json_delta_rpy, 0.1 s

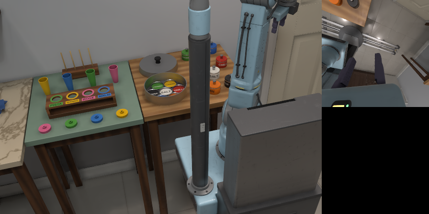R 349 -268 1194, 14 -2 -99, 56 -82 10, 48. Base. Camera -741 393 1798, 77 -11 -63, -21 -97 -8

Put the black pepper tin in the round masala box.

{"arm": {"position": {"x": 6.9, "y": 11.7, "z": -12.1}, "rotation": {"roll": 0.9, "pitch": -0.7, "yaw": -1.6}, "grip": 0.39}}
